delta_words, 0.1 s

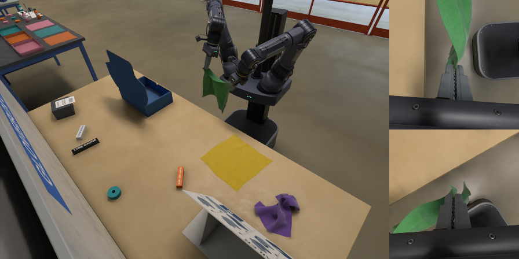R 28 627 1146, -27 95 -17, -36 6 93, 2. L 164 692 1017, -28 91 32, 75 0 66, 2. Base. Camera 1675, -4 70 71, 100 6 0

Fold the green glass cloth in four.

R left 3 down 10 near 1 tipnear 1 cw 8 tipright 3 close 2 L left 1 up 7 near 8 tipnear 5 ccw 1 tipright 4 open 1 B500500500
